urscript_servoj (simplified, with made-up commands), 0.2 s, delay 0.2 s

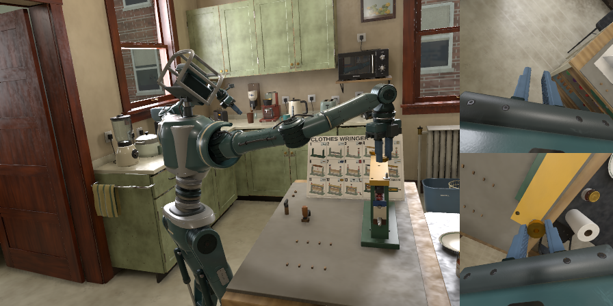R joints 121 70 -102 45 -95 109 -111, 404 -660 312, 1 0 -100, 99 -11 1, 29. L joints 118 73 -91 96 -86 75 10, 531 392 386, 63 -16 -76, -25 -97 0, 20. Torso joints 490. Base. Camera -617 -1407 655, 49 84 -23, 85 -52 -10
right: servoj([2.1053, 1.2242, -1.7843, 0.7858, -1.6498, 1.8978, -1.9324])
right: rq_move(188)
left: servoj([2.0661, 1.2782, -1.5968, 1.6677, -1.4975, 1.3069, 0.1678])
left: rq_move(209)
set_torso([0.490])
set_base([0.000, 0.000, 0.0000])

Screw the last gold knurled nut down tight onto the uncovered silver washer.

right: servoj([2.0771, 1.2432, -1.7885, 0.7488, -1.6580, 1.8623, -1.9535])
right: rq_move(196)
set_base([0.000, 0.000, -0.0004])
